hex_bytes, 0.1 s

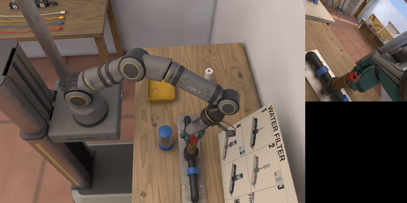R 91 878 415, 1 100 0, -98 1 -19, 20, tips 12 21 105, 19 54 106, 4 54 105. Base. Camera 1053, -5 83 55, 100 6 0

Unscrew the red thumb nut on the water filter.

8057FA7FD8037FE55FEF2800800800800800800800800800800800800
